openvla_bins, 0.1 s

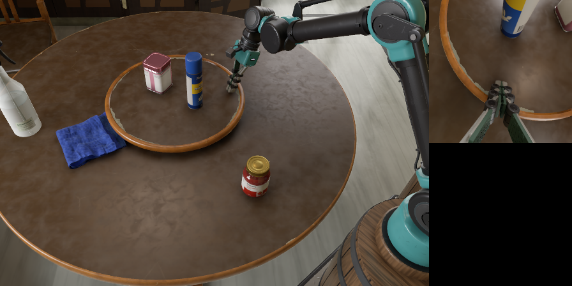R 60 -196 1298, -32 74 60, -48 -67 57, 0. Camera 913, 2 -65 -76

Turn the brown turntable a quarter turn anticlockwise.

128 124 124 128 128 128 0
